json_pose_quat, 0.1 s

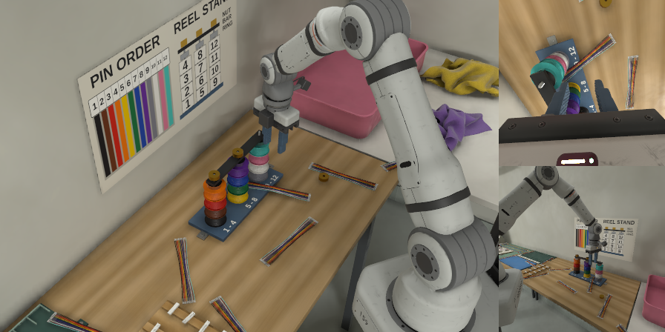R 146 -557 948, 0 0 -100, -40 92 0, 40. Base. Camera 627 495 1896, -27 -70 -66, -93 36 1
{"arm": {"position": [0.146, -0.557, 0.948], "rotation": [0.002, -0.202, 0.979, -0.001], "gripper": 0.040}, "base": [0.000, 0.000, 0.000]}

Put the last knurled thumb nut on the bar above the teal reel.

{"arm": {"position": [0.099, -0.556, 0.916], "rotation": [0.000, -0.257, 0.966, 0.000]}}
